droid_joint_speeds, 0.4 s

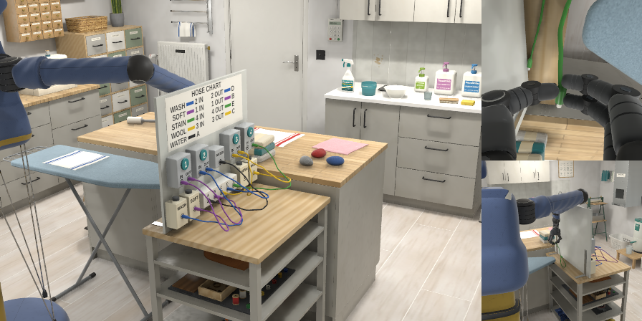R joints 98 56 -122 83 -54 5 10, 850 -555 195, 18 6 -98, -31 95 0, 4, tips 0 -16 158, 15 8 161, -15 13 160. Torso joints 891. Base. Camera -1027 -2721 1134, 67 67 -32, 70 -71 -2

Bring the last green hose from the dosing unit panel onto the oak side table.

[0.36, 0.23, 0.04, 0.37, -0.25, -0.07, 0.16, 1.00, 0.000, 0.000, 0.000, 0.000, 0.000, 0.000, 0.000, 0.000, 0.000, -0.001, 0.000, 0.000, 0.000]
